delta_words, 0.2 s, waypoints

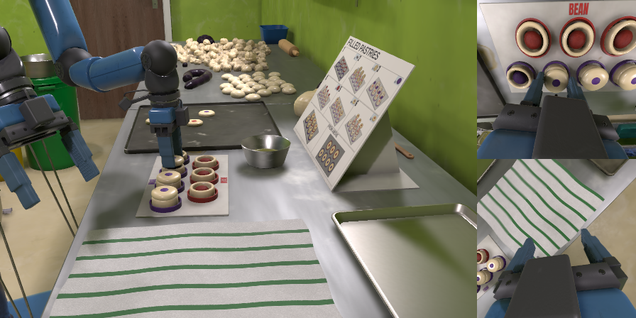R -253 285 635, 48 82 -30, -53 0 -85, 94. L -155 408 1047, 6 100 -1, -18 0 -98, 48. Base. Camera 456, -1 37 93, 100 1 0

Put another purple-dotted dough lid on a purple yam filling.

R right 0 L down 4 close 1 B500500500
